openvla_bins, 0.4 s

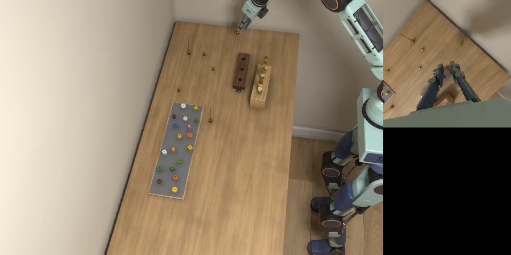R 218 -426 1863, -22 34 91, 68 -62 39, 22. Base. Camera 1468, -3 -56 -83

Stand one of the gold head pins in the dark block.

122 81 180 137 133 150 41 128 128 128
